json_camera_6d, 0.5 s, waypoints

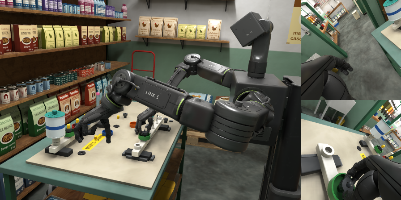R -29 153 1258, -4 96 29, -95 6 -31, 18, tips 9 23 104, 21 53 106, 4 52 105, -9 34 49, -18 34 44. L -166 115 775, -5 96 28, 100 6 -3, 69, tips 13 2 105, 20 -80 105, 5 -80 105, -8 -33 55, -18 -33 50. Base. Camera 598, 5 -96 -28
{"right": {"position": [-0.029, 0.153, 1.258], "rotation": [0.317, 0.287, -0.904, -0.948, 0.055, -0.314], "gripper": 0.018, "thumb": [0.009, 0.023, 0.104], "index": [0.021, 0.053, 0.106], "middle": [0.004, 0.052, 0.105], "ring": [-0.009, 0.034, 0.049], "little": [-0.018, 0.034, 0.044]}, "left": {"position": [-0.166, 0.115, 0.775], "rotation": [0.045, -0.277, 0.960, 0.998, 0.063, -0.029], "gripper": 0.069, "thumb": [0.013, 0.002, 0.105], "index": [0.020, -0.080, 0.105], "middle": [0.005, -0.080, 0.105], "ring": [-0.008, -0.033, 0.055], "little": [-0.018, -0.033, 0.050]}, "base": [0.000, 0.000, 0.000]}

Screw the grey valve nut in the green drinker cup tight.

{"right": {"position": [-0.030, 0.151, 1.258], "rotation": [-0.691, 0.170, -0.702, -0.721, -0.231, 0.654], "gripper": 0.002, "thumb": [0.019, 0.050, 0.093], "index": [0.017, 0.036, 0.099], "middle": [0.004, 0.041, 0.099], "ring": [-0.009, 0.035, 0.047], "little": [-0.018, 0.036, 0.043]}, "left": {"position": [-0.166, 0.116, 0.774], "rotation": [0.045, -0.277, 0.960, 0.998, 0.063, -0.028], "gripper": 0.069, "thumb": [0.013, 0.001, 0.105], "index": [0.020, -0.080, 0.105], "middle": [0.005, -0.080, 0.105], "ring": [-0.008, -0.034, 0.055], "little": [-0.018, -0.033, 0.050]}, "base": [0.000, 0.000, 0.000]}
